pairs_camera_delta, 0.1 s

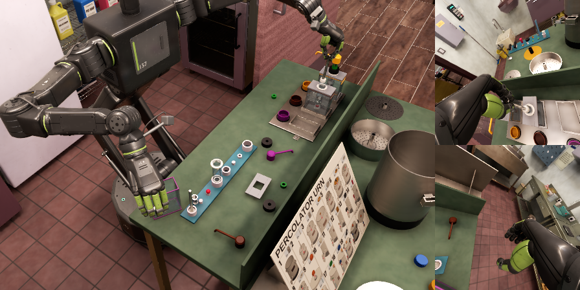R -156 139 973, 1 69 72, 47 64 -61, 50, tips 15 14 124, 21 79 125, 4 80 125, -12 80 122, -27 82 109. L 411 -327 1396, 2 69 73, -100 -5 7, 0, tips 15 -38 124, 23 -54 126, 6 -54 125, -10 -43 57, -22 -41 52. Base. Camera 1066, -1 -69 -73

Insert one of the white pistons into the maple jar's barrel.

R: rotation rx=+0.1 ry=+0.0 rz=+0.0 grip=+1 thumb thumb_x=+0 thumb_y=+1 thumb_z=+0 index index_x=+0 index_y=+0 index_z=+0 middle middle_x=+0 middle_y=+0 middle_z=+0 ring ring_x=+0 ring_y=+1 ring_z=+0 little little_x=+0 little_y=+0 little_z=+0 | L: position x=+0 y=+1 z=+2 grip=-1 thumb thumb_x=+0 thumb_y=-6 thumb_z=-2 index index_x=-1 index_y=+4 index_z=-1 middle middle_x=+0 middle_y=+3 middle_z=-1 ring ring_x=+0 ring_y=+0 ring_z=-1 little little_x=+0 little_y=+0 little_z=+0 | base forward=+0 left=+0 turn_left=+0.0
